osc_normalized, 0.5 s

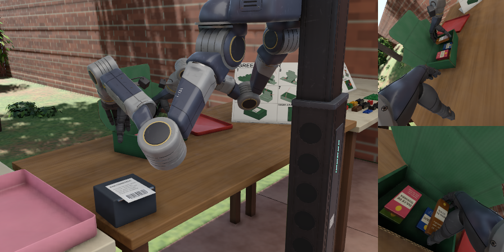R 510 -55 871, -1 0 -100, 100 2 -1, 96, tips 16 -11 123, 21 102 124, 4 103 125, -13 95 121, -27 95 107. L 401 260 923, -1 0 -100, -57 82 0, 96, tips 16 12 123, 21 -105 124, 4 -106 125, -12 -106 122, -28 -104 102. Base. Camera -385 1028 1255, 55 -79 -28, -82 -57 -3

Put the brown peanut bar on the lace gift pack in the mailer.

[0.024, 0.000, -0.312, 0.000, 0.000, 0.000, -0.74, -0.009, 0.002, 0.002, 0.000, 0.000, 0.000, 0.000, 0.000, 0.000, 0.000, 0.000, 0.000, 0.000, 0.000, 0.000, 0.000, 0.000, 0.000, 0.000, 0.000, 0.000, -1.00, 0.000, 0.000, 0.000, 0.000, 0.000, 0.000, 0.000, 0.000, 0.000, 0.000, 0.000, 0.000, 0.000, 0.000, 0.000, 0.000, 0.000, 0.000]
